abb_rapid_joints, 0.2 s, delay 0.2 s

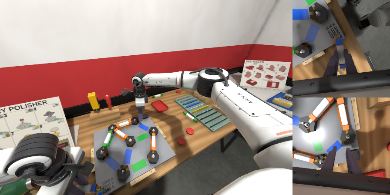R joints 94 29 -105 70 -82 79 -29, 572 -201 84, 1 1 -100, 93 -37 0, 31. L joints 81 38 -89 126 -99 91 -24, 340 122 80, 1 1 -100, -93 36 -1, 19. Torso joints 396. Base. Head -26 34. Camera 150 -38 544, 74 -36 -56, -43 -90 0
T_ROB_R: MoveAbsJ [94.1,29.2,-104.7,70.0,-82.2,78.9,-28.8], vmax, fine, tool0;
T_ROB_R: g_MoveTo 30.8;
T_ROB_L: MoveAbsJ [80.7,38.3,-89.0,125.6,-99.5,91.0,-24.1], vmax, fine, tool0;
T_ROB_L: g_MoveTo 18.8;
Set_torso [396.4];
Set_base [0.0,0.0,0.0];
Set_head [-25.7,34.4];

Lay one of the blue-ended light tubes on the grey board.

T_ROB_R: MoveAbsJ [96.2,43.5,-107.3,77.5,-82.7,78.0,-19.7], vmax, fine, tool0;
T_ROB_L: MoveAbsJ [82.7,28.6,-89.3,115.9,-98.8,90.8,-40.5], vmax, fine, tool0;
T_ROB_L: g_MoveTo 8.8;
Set_base [0.0,-0.1,0.0];
